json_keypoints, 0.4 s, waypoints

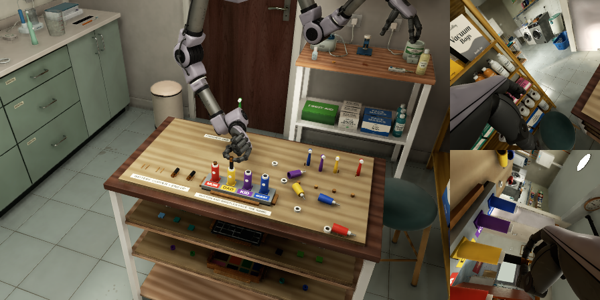R 282 -405 151, 8 -97 -24, 96 2 26, 3, tips 16 33 109, 22 56 109, 5 45 62, -12 43 56, -28 40 50. L 520 278 461, 0 0 -100, -100 0 0, 96, tips 15 12 123, 26 -105 124, 5 -106 125, -16 -106 122, -40 -102 103. Base. Camera 975 -1224 953, -54 61 -58, 75 66 0
{"right": {"points": [272.4, -289.3, 180.0, 271.5, -405.5, 148.1, 293.3, -405.1, 154.1], "thumb": [16.5, 33.3, 108.5], "index": [21.7, 56.4, 108.6], "middle": [5.0, 45.3, 62.2], "ring": [-11.8, 43.3, 55.5], "little": [-27.7, 40.1, 50.4]}, "left": {"points": [520.1, 278.4, 580.9, 462.1, 278.4, 460.9, 578.1, 278.5, 460.9], "thumb": [15.0, 12.0, 123.1], "index": [25.9, -105.4, 124.4], "middle": [5.0, -106.2, 125.3], "ring": [-16.1, -106.3, 121.7], "little": [-39.7, -102.0, 103.2]}, "base": [0.0, 0.0, 0.000]}

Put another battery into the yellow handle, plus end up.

{"right": {"points": [272.4, -289.2, 168.4, 272.7, -405.4, 136.8, 292.0, -405.1, 142.1], "thumb": [18.4, 40.5, 105.6], "index": [21.7, 48.7, 104.0], "middle": [5.0, 45.3, 62.6], "ring": [-11.6, 43.3, 55.5], "little": [-27.3, 39.3, 51.0]}}
